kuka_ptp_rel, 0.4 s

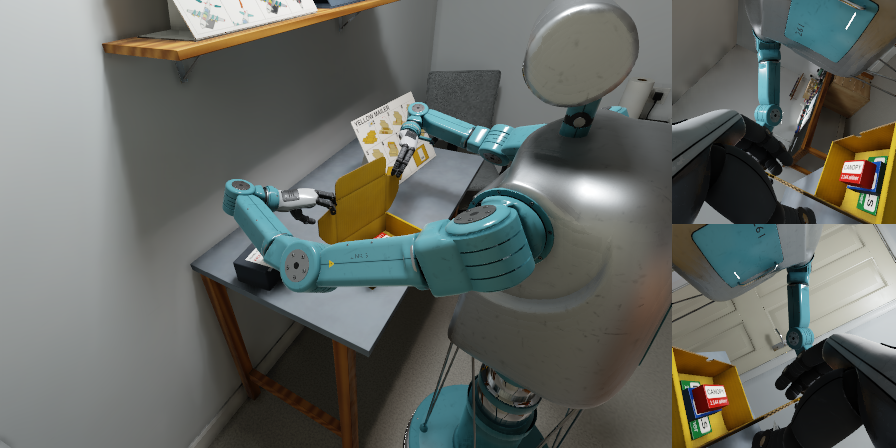R joints 62 26 -32 54 113 -105 -106, 512 -163 201, 2 60 -80, -55 67 50, 46, tips 15 17 125, 21 78 125, 4 78 126. L joints 64 23 -32 50 111 -106 -107, 517 144 201, 0 -60 -80, 57 66 -50, 47, tips 15 -16 124, 21 -78 125, 4 -78 125. Torso joints 338. Base. Camera -75 623 734, 60 -53 -60, -69 -72 -5

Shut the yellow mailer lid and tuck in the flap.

R: PTP_REL {A1 -5.62, A2 -0.22, A3 0.66, A4 5.99, A5 -1.70, A6 7.19, A7 1.76}
R: GRIP(46.4)
L: PTP_REL {A1 -5.66, A2 0.95, A3 -0.76, A4 7.12, A5 -0.08, A6 7.88, A7 2.04}
L: GRIP(47.4)
